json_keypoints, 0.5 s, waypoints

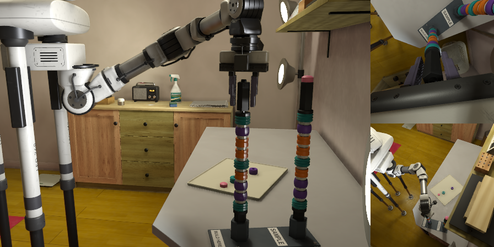R 728 -318 371, -1 0 -100, 94 -33 -1, 38. Base. Camera 583 -1172 499, 0 98 -21, 100 -1 -1
{"arm": {"points": [729.4, -318.0, 490.8, 701.2, -308.6, 371.0, 755.8, -327.6, 370.6]}, "base": [0.0, 0.0, 0.000]}

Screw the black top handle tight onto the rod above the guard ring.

{"arm": {"points": [729.1, -318.4, 491.1, 704.7, -310.1, 371.2, 751.7, -326.7, 370.9]}, "base": [0.0, 0.2, 0.000]}
